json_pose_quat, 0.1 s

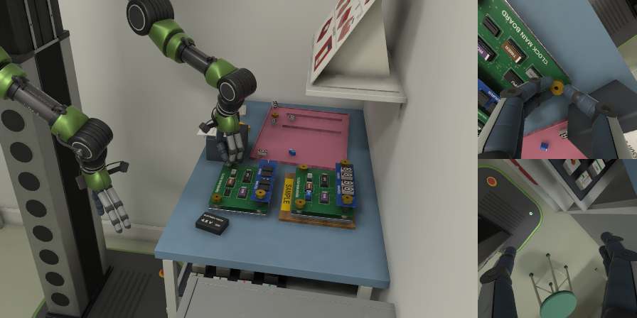R 147 -205 783, 26 -13 -96, 70 -65 28, 126, tips 0 -75 146, 12 74 147, -12 74 147. L 411 27 849, 10 -12 -99, -68 72 -15, 14, tips 0 17 145, 12 -14 146, -12 -14 146. Base. Camera 600 -1062 1503, -13 85 -51, 99 15 2
{"right": {"position": [0.147, -0.205, 0.783], "rotation": [0.113, 0.904, 0.401, 0.092], "gripper": 0.126, "thumb": [0.000, -0.075, 0.146], "index": [0.012, 0.074, 0.147], "middle": [-0.012, 0.074, 0.147]}, "left": {"position": [0.411, 0.027, 0.849], "rotation": [0.026, -0.368, 0.927, -0.073], "gripper": 0.014, "thumb": [0.000, 0.017, 0.145], "index": [0.012, -0.014, 0.146], "middle": [-0.012, -0.014, 0.146]}, "base": [0.000, 0.000, 0.000]}

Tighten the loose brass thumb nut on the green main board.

{"right": {"position": [0.146, -0.205, 0.783]}, "left": {"position": [0.411, 0.026, 0.849], "rotation": [0.032, -0.400, 0.913, -0.069], "gripper": 0.015, "thumb": [0.000, 0.018, 0.145], "index": [0.012, -0.015, 0.146], "middle": [-0.012, -0.015, 0.146]}}
